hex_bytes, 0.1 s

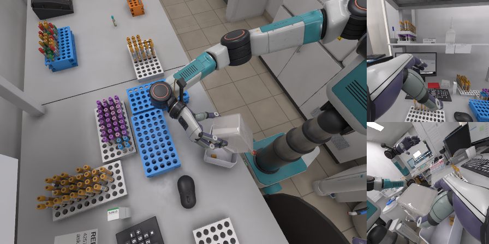R 113 513 220, 96 29 -2, 0 -7 -100, 72, tips 15 4 122, 21 92 122, 4 89 123, -13 88 119, -28 88 105. L 237 310 -87, -71 63 30, 64 41 65, 93, tips 15 10 122, 21 -103 119, 4 -105 123, -13 -106 119, -28 -101 98. Camera 700, -1 90 44, 100 1 0

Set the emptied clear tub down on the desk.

8138227C681F7727EC6398008008008008008008008008008008008008008008007FF8017FE8018007FF000800800800800800800800800800800800800800800800
